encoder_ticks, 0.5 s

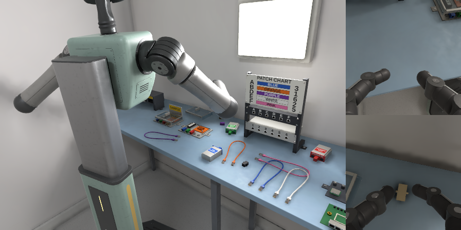R joints 33 31 -40 88 -38 -63 165, 679 -217 63, 59 -10 -80, 0 -99 12, 22, tips 0 -21 145, 23 99 132, 0 19 147, -23 102 129. L joints -47 37 57 125 -72 1 137, 345 442 168, 61 -35 -71, -50 -86 0, 34, tips 0 27 145, 23 -96 135, 0 -25 147, -23 -100 131. Torso joints 842. Base. Camera -632 -690 660, 77 49 -40, 50 -86 -9
2418,2396,1591,3049,1612,1329,3927,22,0,-21,145,23,99,132,0,19,147,-23,102,129,1510,2470,2701,3473,1233,2054,3607,34,0,27,145,23,-96,135,0,-25,147,-23,-100,131,842,0,0,2048

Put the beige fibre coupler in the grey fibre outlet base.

2425,2366,1502,3020,1877,1239,3867,23,0,-21,145,23,103,128,0,19,147,-23,102,129,1510,2469,2702,3474,1233,2055,3608,34,0,27,145,23,-100,131,0,-25,147,-23,-103,129,842,0,0,2048
